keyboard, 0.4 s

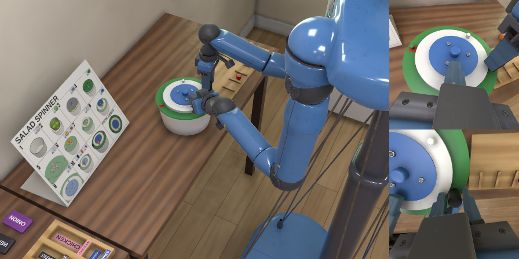R 52 1313 1428, 0 100 0, 38 0 93, 32. L -4 1309 1340, -45 51 73, 85 0 53, 0. Base. Camera 1458, 0 74 67, 100 0 0

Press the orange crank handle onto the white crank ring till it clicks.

R> d9 r31 w20 i1 j2 z4
